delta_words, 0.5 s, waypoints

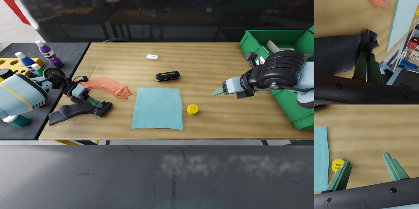R 288 378 304, -7 91 42, 98 -1 17, 65. L -287 481 294, 72 64 -26, 59 -77 -25, 5. Base. Head 0 58. Camera 518, 0 85 53, 100 0 0

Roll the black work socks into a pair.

R right 0 L left 4 down 6 away 2 tipnear 2 ccw 1 tipright 4 open 1 B500500500
